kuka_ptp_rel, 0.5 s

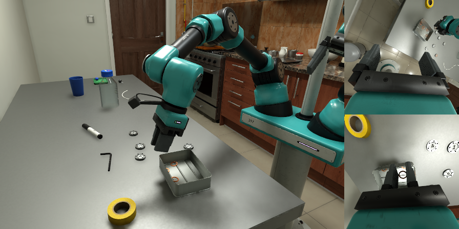R joints -18 61 56 145 -54 44, 788 40 96, 34 -6 -94, -19 -98 0, 21. L joints -8 0 126 -40 25 -129, 524 303 303, 57 -9 -81, 22 -94 26, 94. Camera 1044 505 407, -49 -78 -39, -85 53 1

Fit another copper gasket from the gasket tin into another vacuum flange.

R: PTP_REL {A1 6.70, A2 -0.66, A3 2.95, A4 -2.81, A5 5.91, A6 -3.23}
R: GRIP(18.2)
